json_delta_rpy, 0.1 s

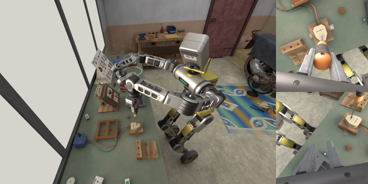R 465 -139 215, -36 61 -71, 86 50 0, 23. L 509 70 227, 0 0 -100, -77 -63 0, 30. Base. Camera 652 597 808, -23 -74 -63, -94 34 -5

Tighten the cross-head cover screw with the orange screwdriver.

{"left": {"rotation": {"roll": 0.0, "pitch": 0.0, "yaw": 11.4}, "grip": 0.01}}
